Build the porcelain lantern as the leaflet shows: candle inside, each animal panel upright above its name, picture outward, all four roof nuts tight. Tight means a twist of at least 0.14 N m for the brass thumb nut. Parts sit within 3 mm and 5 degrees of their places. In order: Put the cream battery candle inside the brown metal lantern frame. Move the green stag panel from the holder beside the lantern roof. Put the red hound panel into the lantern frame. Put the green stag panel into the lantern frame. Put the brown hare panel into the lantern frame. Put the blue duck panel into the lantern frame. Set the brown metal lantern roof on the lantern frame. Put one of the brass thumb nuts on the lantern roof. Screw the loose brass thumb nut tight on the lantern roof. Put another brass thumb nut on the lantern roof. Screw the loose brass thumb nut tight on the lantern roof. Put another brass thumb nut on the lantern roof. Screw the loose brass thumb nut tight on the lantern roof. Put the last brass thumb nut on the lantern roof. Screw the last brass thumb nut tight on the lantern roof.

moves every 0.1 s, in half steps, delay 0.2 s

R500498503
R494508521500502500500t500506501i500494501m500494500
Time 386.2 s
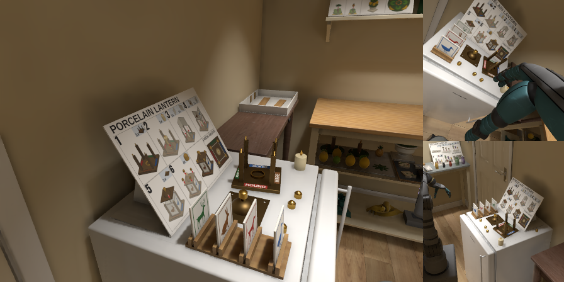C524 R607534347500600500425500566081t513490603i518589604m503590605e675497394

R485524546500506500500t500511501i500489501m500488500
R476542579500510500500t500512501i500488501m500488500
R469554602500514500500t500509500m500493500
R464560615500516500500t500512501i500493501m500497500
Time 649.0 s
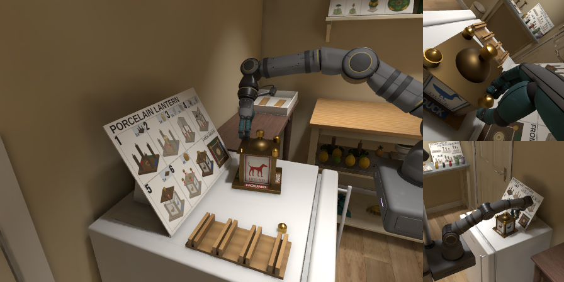C524 R526581447500600500469500405028t513519604i518559605m504559605e602531442

hold
Rt500502500i500498500m500498500
R502500501500502500500t500505500i500495500m500495500
R502500501500504500500
R502498501500506500500t500504500i500495500m500495500
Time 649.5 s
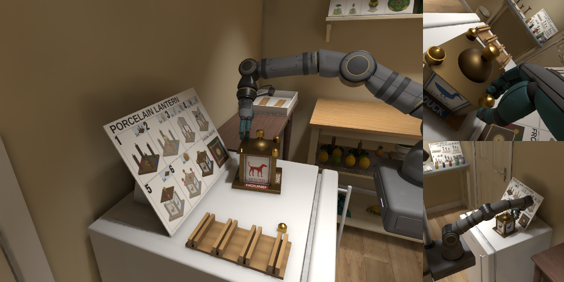C524 R526582447500600500470500404024t513521604i518557605m504557605e602531442

R500498500500510500500t499503500i500496500m500496500
R500498500500522500500t499503500i499500500
R500500500500536500500t500505499i499496499
R500498500500568500500t502521492i499485494m500494497e550426480
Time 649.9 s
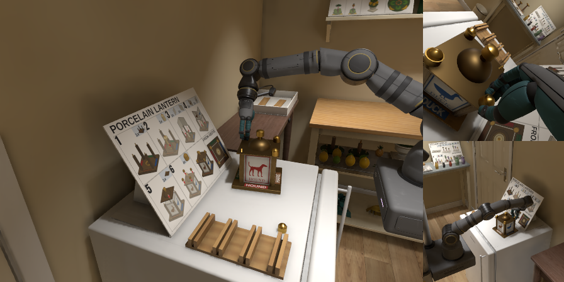C524 R526582446500600500465500406017t513524605i518554606m504553605e604529442

R500500500500598500500t504528488i499480492m500491496
R500498500500622500500t504526489i499482493m500493497
R500498500500630500500t505528487i499481492m500494497
R500498500500634500500t506529486i499480491m501493497
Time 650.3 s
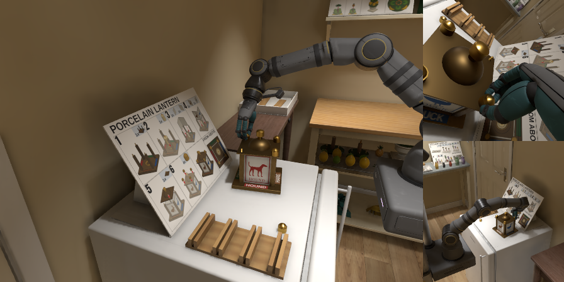C524 R526582446500600500425500434013t511526604i518552605m503550604e613515437

R501500498502632501500
R501500498502628501500t507525489i497483493m500494497
R501500498502622501500t507521491i496485494m500495497
R498500499500618500500t508517493i496487495m500495498
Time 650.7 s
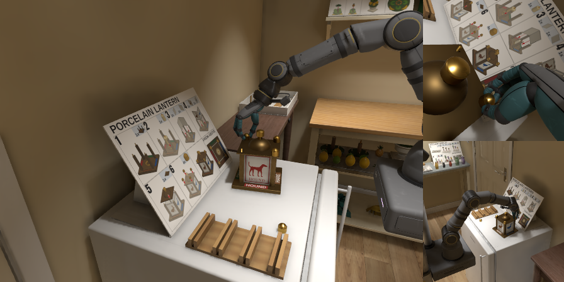C524 R526582447501600500400501505012t510527603i521552605m504551604e619504422

R498500499500618500500t507515495i497488496m500496499
R497500500503622500500i499486495
R497498500503628500500t506519493i499484494
R497498500506632499500
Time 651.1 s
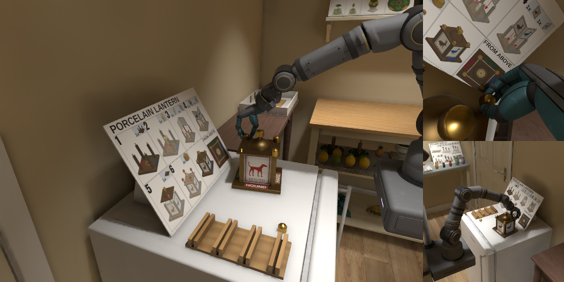C524 R526582446500600498426502567013t513527604i518553605m503551604e615505405

R497498500504632498500t505522491i499483493m501496498
R497498500504634498500t504524490i499482493
R497498500502634497500
R497498500501624498500t505525489m500496498
